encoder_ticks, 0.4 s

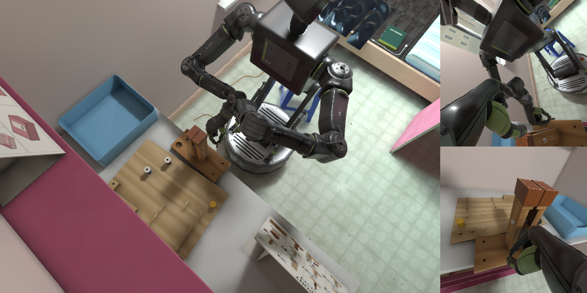R joints 55 20 -72 118 16 -105 116, 461 -8 121, 23 34 -91, 84 -54 1, 0, tips 15 36 124, 16 56 125, 7 44 65, -10 42 58, -22 41 52. L joints 98 29 -66 82 133 -102 -92, 422 68 380, 16 -31 -94, 90 44 1, 46, tips 15 -5 124, 15 -88 125, 7 -43 74, -10 -40 66, -21 -39 59. Torso joints 405. Base. Camera 802 306 1261, -27 -24 -93, -67 74 1
2672,2276,1224,3390,2231,855,3365,0,15,36,124,16,56,125,7,44,65,-10,42,58,-22,41,52,3161,2380,1297,2976,3563,889,1000,46,15,-5,124,15,-88,125,7,-43,74,-10,-40,66,-21,-39,59,405,0,0,2048

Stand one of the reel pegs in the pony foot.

2685,2185,1202,3234,2223,973,3333,0,16,42,122,17,50,123,7,45,66,-10,42,58,-21,40,54,3162,2380,1297,2976,3563,889,1001,46,15,-4,124,15,-89,125,7,-43,74,-10,-40,66,-21,-39,59,405,0,0,2048
